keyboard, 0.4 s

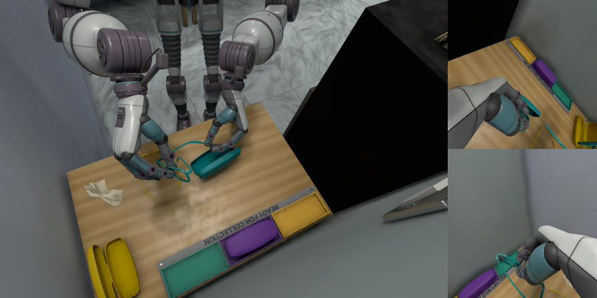R -97 508 191, 55 76 -34, -52 -1 -86, 0, tips 22 48 153, 34 67 154, 8 66 154. L 7 636 320, -67 45 -60, -72 -61 34, 5, tips 21 -45 154, 33 -70 154, 9 -70 154. Base. Camera 743, 6 90 43, 100 -6 0

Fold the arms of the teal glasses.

L> a52 r27 s24
